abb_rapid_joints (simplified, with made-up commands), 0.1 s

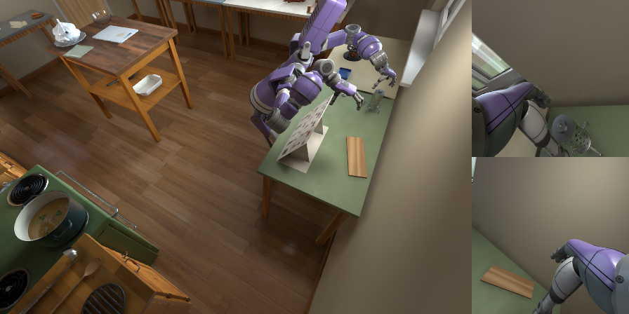R joints 144 88 -63 132 95 -96 45, 359 -307 383, 17 0 -98, 98 0 17, 96, tips 15 -12 123, 21 106 124, 4 106 125, -13 107 122. L joints 124 44 -95 104 57 -87 87, 582 198 173, 1 3 -100, -89 -45 -3, 94, tips 17 9 124, 22 -104 125, 4 -96 126, -10 -40 66. Torso joints 428. Base. Camera 263 -1229 1119, -30 51 -81, 91 40 -8
T_ROB_R: MoveAbsJ [143.6,87.6,-62.9,132.4,94.6,-96.0,44.6], v10, fine, tool0;
T_ROB_R: g_MoveTo 96.0;
T_ROB_R: Set_thumb [14.9,-12.0,123.1];
T_ROB_R: Set_index [21.1,105.6,124.2];
T_ROB_R: Set_middle [4.0,106.3,125.3];
T_ROB_R: Set_ring [-12.5,106.7,121.6];
T_ROB_L: MoveAbsJ [123.5,44.5,-95.4,103.8,56.6,-87.2,86.7], v10, fine, tool0;
T_ROB_L: g_MoveTo 93.7;
T_ROB_L: Set_thumb [17.0,8.8,123.6];
T_ROB_L: Set_index [22.4,-103.7,124.6];
T_ROB_L: Set_middle [4.4,-96.1,125.5];
T_ROB_L: Set_ring [-9.9,-40.0,66.1];
Set_torso [428.4];
Set_base [0.0,0.0,0.0];

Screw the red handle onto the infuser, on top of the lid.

T_ROB_L: MoveAbsJ [123.5,44.5,-95.4,103.8,56.6,-87.1,86.7], v10, fine, tool0;
T_ROB_L: g_MoveTo 96.0;
T_ROB_L: Set_thumb [15.1,12.0,123.2];
T_ROB_L: Set_index [23.7,-106.1,123.9];
T_ROB_L: Set_middle [6.4,-106.5,125.1];
T_ROB_L: Set_ring [-9.9,-40.0,65.6];
